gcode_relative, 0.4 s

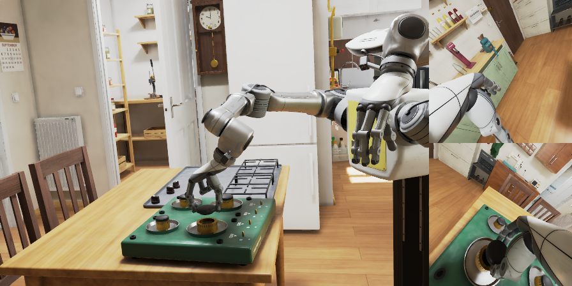R 713 100 130, -1 0 -100, 80 -60 -1, 51, tips 13 16 134, 26 83 135, 7 83 135, -11 47 60. L 472 571 351, 0 -1 -100, -85 -53 1, 104, tips 9 10 133, 25 -112 135, 6 -113 135, -11 -113 131. Base. Camera 959 1299 539, -23 -96 -18, -97 25 -8

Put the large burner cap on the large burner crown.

T1 G91 G1 X0.7 Y5.2 Z-15.9 A0.0 B0.0 C0.0 S36.6
T2 G91 G1 X-0.1 Y0.1 Z0.0
